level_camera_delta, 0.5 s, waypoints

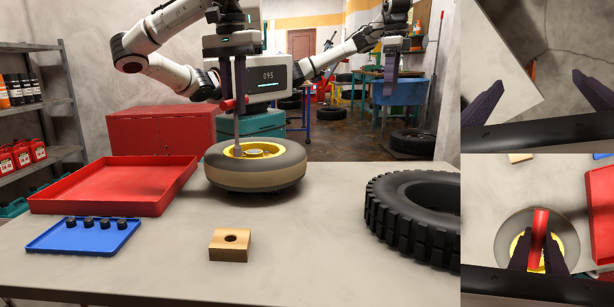R 5 104 703, 0 100 0, -85 0 52, 21. L 527 119 1014, 0 100 0, 55 0 83, 128. Base. Camera 1197, -2 29 96, 100 6 0

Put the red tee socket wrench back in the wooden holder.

R494503455499624501479 L500500500 B500500500
